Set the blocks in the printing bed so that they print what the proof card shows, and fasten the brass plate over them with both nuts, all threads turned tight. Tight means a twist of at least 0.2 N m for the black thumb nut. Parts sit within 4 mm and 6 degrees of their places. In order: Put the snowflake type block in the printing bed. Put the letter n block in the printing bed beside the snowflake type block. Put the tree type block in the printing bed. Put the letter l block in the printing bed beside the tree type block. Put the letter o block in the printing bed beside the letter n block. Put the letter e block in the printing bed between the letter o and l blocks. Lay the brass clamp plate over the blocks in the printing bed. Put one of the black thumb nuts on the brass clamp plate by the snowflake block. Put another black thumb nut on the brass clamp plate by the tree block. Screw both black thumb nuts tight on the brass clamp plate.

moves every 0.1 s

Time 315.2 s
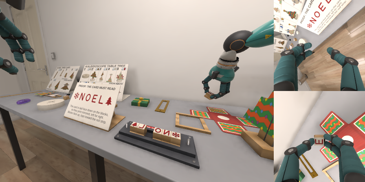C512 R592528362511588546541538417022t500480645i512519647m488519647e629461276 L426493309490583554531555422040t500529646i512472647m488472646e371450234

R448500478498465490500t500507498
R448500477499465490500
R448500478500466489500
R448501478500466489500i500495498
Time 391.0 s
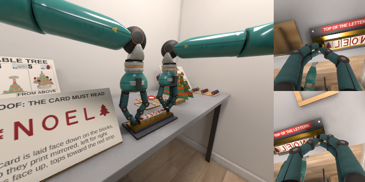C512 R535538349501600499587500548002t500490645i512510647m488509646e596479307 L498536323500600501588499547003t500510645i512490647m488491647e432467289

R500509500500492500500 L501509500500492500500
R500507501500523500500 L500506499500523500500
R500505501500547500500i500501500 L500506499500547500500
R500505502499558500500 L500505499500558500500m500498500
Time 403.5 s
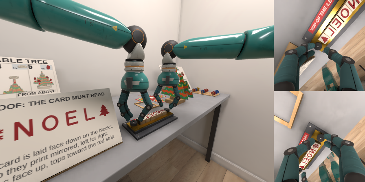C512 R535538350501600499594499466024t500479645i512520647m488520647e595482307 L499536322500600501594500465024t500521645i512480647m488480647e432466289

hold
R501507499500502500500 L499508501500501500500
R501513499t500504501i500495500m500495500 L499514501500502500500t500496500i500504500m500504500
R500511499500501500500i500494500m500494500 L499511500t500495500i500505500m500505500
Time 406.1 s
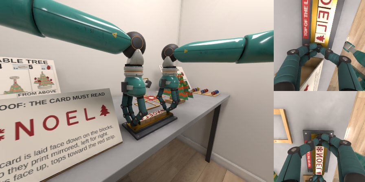C512 R535541350501600500566499425007t500490643i512513646m488514646e596484307 L498539322500600501566501424007t500510642i512486646m488486646e432468289

R499499500500492500500t500490502i500506500m500505500 L501499500500493499500t500510503i500495501m500495501
R499499500500484500500t500488503i500507501m500506501 L501499500500485499500t500512503i500494501m500493501
R499499500500476500500t500489503i500507501m500507501 L501500500500476500500t500513503i500493501m500493501
R499501500500472500500t500495502i500504501m500504501 L501501500500471500500t500507502i500496501e501496500
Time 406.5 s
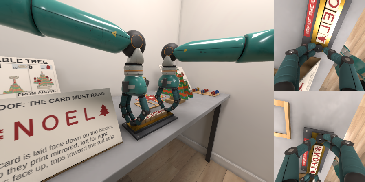C512 R535541349501600499581499441022t500480645i512519647m488519646e596484307 L498539322500600501580500440022t500520645i512481647m488481646e432468289

R500502500500476501500t500499500i500501500m500501500 L500501501500476500500t500501500i500499500m500499500
R500503500500484500500t500504500i500496500m500496500 L500503501500485500500t500495500i500505500m500504500
R500502500500492500500t500506500i500495500m500495500 L500503500500492500500t500494500m500505500
Ri500495500m500495500 Lt500495500i500506500m500505500
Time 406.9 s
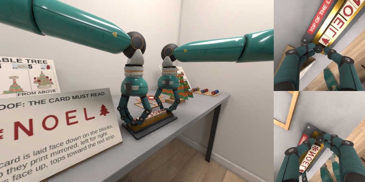C512 R535541350501600499593499464020t500481646i512518647m488518647e596483307 L498540322500600501593500463021t500519646i512482647m488481647e432467289

R500501500t500505500i500500499m500500499 Lt500495500i500500499m500499500
Rt500505498i500496498m500496498 Lt500494498i500504499m500504499
Rt500514493i500488495m500488495 Lt500485493i500512495m500512495
Rt500523488i500480492m500480492 Lt500477488i500520492m500521492
Rt500521489i500482493m500481493 Lt500476487i500521491m500522491
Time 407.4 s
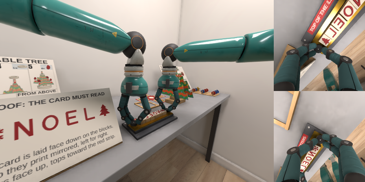C512 R535541350500600500593499464007t500490642i512514645m488515645e596483307 L498539322500600501593500463008t500511643i512486646m488485646e432467289

Rt500514493i500487495m500487495 Lt500480490i500518492m500518493
R499503500500501500500t500512494m500487495 L501503500499502500500t500486493i500515494m500515494
R499504500500504500500t500513494i500487495m500486495 L501505500499504500500t500485493i500516494
R499505500500509500500i500486495 L501506499500508500500t500484492i500517493m500516494
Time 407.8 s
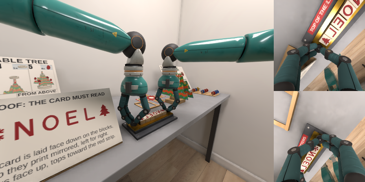C512 R535541350501600500592500460007t500490643i512514645m488515646e596484307 L498539322500600501592500460007t500510642i512486646m488486645e433467289

R499506500499513500500t500514493m500485494 L501507499500513500500
R500506500499515500500t500515492i500485494m500484494 L501507499500516500500t500483491i500518492m500517493
R500507500499516500500 L501507499499517500500t500482490m500518492
R500507500499516500500t500517491i500484493m500483493 L501507499499517500500
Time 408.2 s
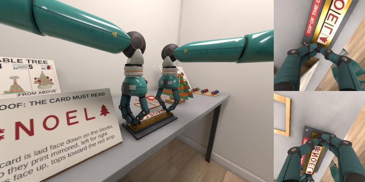C512 R535541350501600500581499442007t500490643i512514646m488515646e596484307 L498539322500600501581501441007t500510642i512486646m488485645e432467289

R500507500499517500500 L500507499500516500500
R500507500500517500500t500518490i500482492m500482492 L500507499500516500500
R500507500500516500500 L500507499499516500500
R499507500499510500500 L501507500499511500500
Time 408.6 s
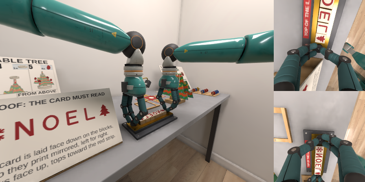C512 R535541350501600500567500426007t500490643i512514645m488515646e596484307 L498539322500600501567501425007t500510642i512486646m488486645e432468289

hold
R499507500
hold
L501506500m500518493
L501503500t500488494i500513494m500512495
L501500500500500500500t500501500i500502499m500502499
L501499500500493500500t500510503i500495501m500495501
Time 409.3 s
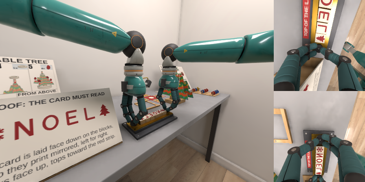C512 R535541350501600500567499426007t500490642i512514646m488515646e595484307 L498539322500600501566501425007t500510643i512486646m488486646e432468289

L501499500500485500500t500512503i500493501m500494501
L501500500500477500500t500512503i500492501m500493501
L500501501500472500500t500506501i500496500m500497500
L500503501500476500500t500501500i500499500m500499500
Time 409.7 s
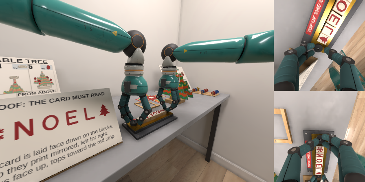C512 R535541350501600500567499425007t500490642i512514646m488515646e595484307 L498539322500600501586501450025t500522646i512479647m488479646e432467289

L500504501500484500500t500495500i500505500m500504500
L500504501499492500500
Lt500495500i500505500m500504500
Lt500495500i500499500m500499500
Lt500495498i500504498m500504499
Lt500486493i500512495m500511496
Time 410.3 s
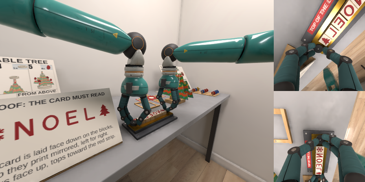C512 R535541350501600500567499425007t500490642i512514646m488515646e595484307 L498540322500600501593500463017t500516646i512482647m488482647e433468289

Lt500478488i500521492m500520492
Lt500476487i500522491m500521491
Lt500480490i500520492m500518492
L501503500500502499500t500485493i500516494m500514495
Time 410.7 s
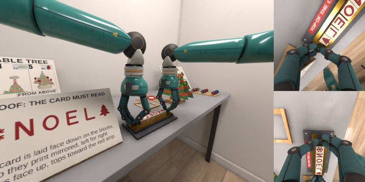C512 R535541350501600500567499425007t500490642i512514646m488515646e596484307 L498539322500600501593500463007t500510642i512485645m488486645e433468289

L501504500500504499500t500484492m500515494
L501505500500509500500i500517493m500516494
L501506500500513500500t500483491m500516493
L501507500500515500500
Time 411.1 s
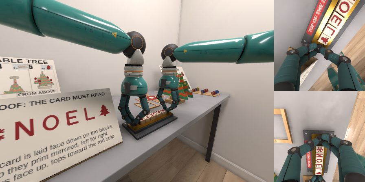C512 R535541350501600500567499425007t500490643i512514646m488515646e595484307 L498539322500600501587500451007t500509642i512485646m488486645e432468289

L500507500500517500500
L500507500500517500500
L500507500499517500500
L500507500499517500500
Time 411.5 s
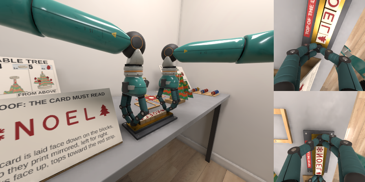C512 R535541350501600500567499425007t500490643i512514646m488515646e595484307 L498539322500600501574500432007t500510642i512485646m488485645e432468289

L501507500500516500500
L501507500500511500500
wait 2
L501503501i500518492
L501500501500501500500t500489495i500513495m500512496
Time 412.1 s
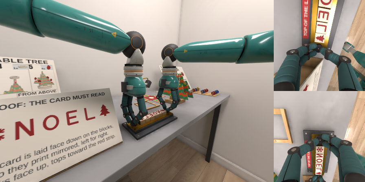C512 R535541350501600500567499425007t500490642i512514646m488515646e596484307 L498539322500600501566501425007t500509642i512485646m488485645e432468289

L501499501500494500500t500502500i500503499m500502499e501495500
L501499501500485500500t500510503i500496501m500495501
L501499501500477500500t500512503i500494501m500494501
L501501500500472500500t500511503i500493501m500493501
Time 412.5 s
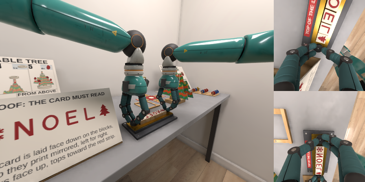C512 R535541350501600500567499425007t500490642i512514646m488515646e595484307 L498539322500600501577501436013t500514644i512485646m488484646e432467289

L500503501500476500500t500505501i500496501m500496501
L500505501499484500500t500496500i500504500m500504500
L500504501499492500500m500505500
Li500502500m500505500
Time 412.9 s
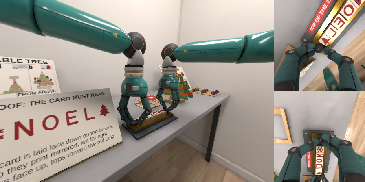C512 R535541350501600500567499425007t500490642i512514646m488515646e595484307 L498540322500600501593500463020t500518645i512481647m488482647e433467289

Lt500499500i500501500m500501500
Lt500491496i500509497m500508497
Lt500481492i500517494m500515494
Lt500475487i500522491m500521491
L500502500500502500500
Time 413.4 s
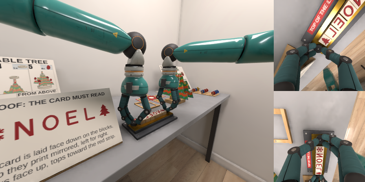C512 R535541350501600500567499425007t500490642i512514646m488515646e595484307 L499539322500600501593500463013t500513644i512484646m488484646e433467289

L500504500500504500500t500481491i500519492m500519493
L500506500500509500500m500516494
L500507500500513500500i500517493m500517493
L500507500500516500500t500484492i500518493
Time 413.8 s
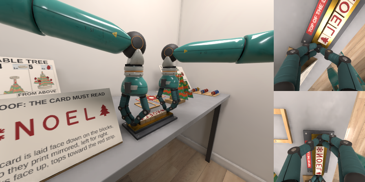C512 R535541350501600500567499425007t500490643i512514646m488515646e595484307 L498539322500600501587500451007t500509642i512485646m488485646e433467289

L500507500500517500500
L500507501500517500500t500483491i500520492m500518492
L501507501500517500500
L501507502500517500500
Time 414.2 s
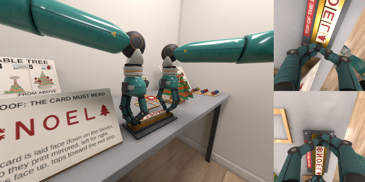C512 R535541350501600500567499425007t500490643i512514646m488515646e596484307 L498539322500600501574500433007t500509642i512484646m488486646e432468289

L501507502500517500500
L502507502500511500500
hold
L502507502500503500500
hold
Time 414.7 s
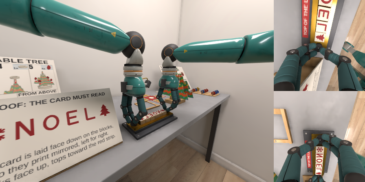C512 R535541350501600500567499425007t500490643i512514646m488515646e596484307 L498539322500600501566500425007t500509642i512484646m488487646e432468289

hold
Rt500517491i500483493 Li500520492
Rt500507496i500492496m500491496 Lt500493496i500511495m500507495
Rt500487502i500510500m500509500 Lt500514503i500493500m500489500
Rt500476503i500522501m500519501 Lt500524504i500482500m500478500
Rt500473504i500525502m500522502 Lt500528505i500479501m500474502
Rt500465504m500519501 Lt500535504i500481500m500481501
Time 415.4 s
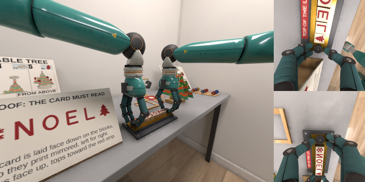C512 R535542350501600499566499425039t500474645i512530647m488529647e595485307 L498541322501600500565500424039t500527645i512471647m488470646e432469289

Rt500484501i500508500m500509500 Lt500515500i500491500m500491500
Rt500495500 Lt500505500m500498500
Rt500502500 Lt500497500
Rt500503500
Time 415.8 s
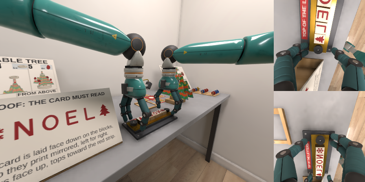C512 R535542350501600499566499425062t500459646i512538647m488538647e595485307 L498541322501600501565500424062t500541646i512462647m488462647e432468289

R500500500
R500495500 L500495500
R500487499 L500488500
R500475497503499501500 L499475502503502499500
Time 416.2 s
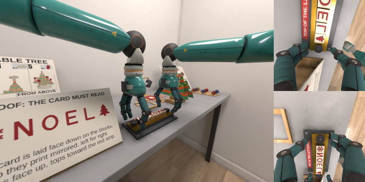C512 R535540350501600499566499425061t500460646i512538647m488538647e595484307 L498538322500600501565500424060t500539646i512462647m488462647e432467289

R500465494506496502500 L499465505506504498500
R500457488514491502500 L497458510514508496500
R499454481521486502500 L494456515522512494500
R498449477519482502500 L486454514525509493500
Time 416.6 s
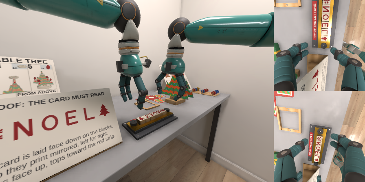C512 R535522345496598520575516436061t500460646i512538647m488538647e604475303 L497521327507597521556514418060t500539646i512462647m488462647e424457286

R498448476515481499500 L476455507524502493500e457472479
R497451478516482498500 L464460497518491492500e453477474
R498457480517484499500 L455468488510483491500e451485470
R499468485515489499500 L450475483504481492500e455490469
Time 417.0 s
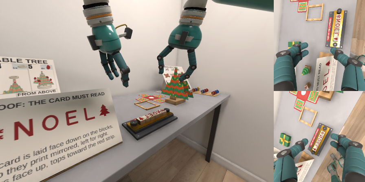C512 R534500336489590542589528463061t500460646i512538647m488538647e611465297 L483503326514587548566528430060t500539646i512462647m488462647e404448275

R499479490513493500500 L447479482500482494500e459490465
R499489495508496500500 L445485483497485498500e464490464
R500494497504498500500 L443488483495488502500
L443492483496492505500
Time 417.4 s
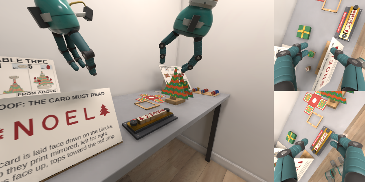C512 R533493333485584553591532474061t500460646i512538647m488538647e614462295 L459495318506587549581524447060t500539646i512462647m488462647e387443259

L443494483499495507500
L445497484502497508500
L450498486504499508500
L461499490504500507500
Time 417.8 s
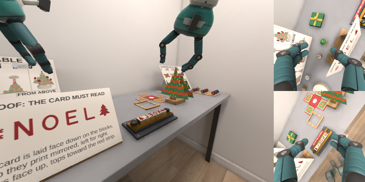C512 R533493333485583553591532474061t500460646i512538647m488538647e614462294 L435493311495586551581534452060t500539646i512462647m488462647e375444240

L473500493503500505500
L484500496502500503500
L492500498501500502500
L497500500
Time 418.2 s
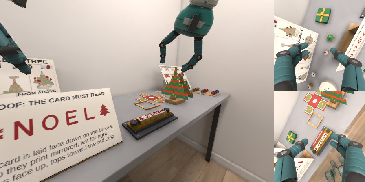C512 R533493333485583553591532474061t500460646i512538647m488538647e614462294 L427493309491583554579540453060t500539646i512462647m488462647e372445233

Le501497500
L500500500
hold
hold
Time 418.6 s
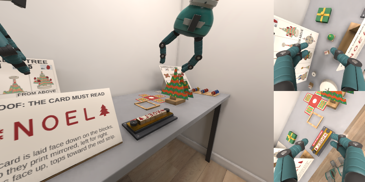C512 R533493333485583553591532474061t500460646i512538647m488538647e614462294 L426493309490583554579540453060t500539646i512462647m488462647e372444232

hold
hold
hold
hold
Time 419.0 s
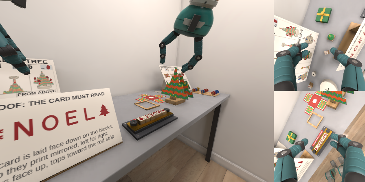C512 R533493333485584553591532474061t500460646i512538647m488538647e614462294 L426493309490584554579540453060t500539646i512462647m488462647e372444232

hold
hold
hold
hold
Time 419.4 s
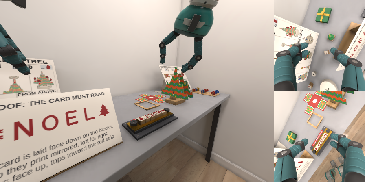C512 R533493333485583553591532474061t500460646i512538647m488538647e614462294 L426493309490584554579540453060t500539646i512462647m488462647e372444232

done
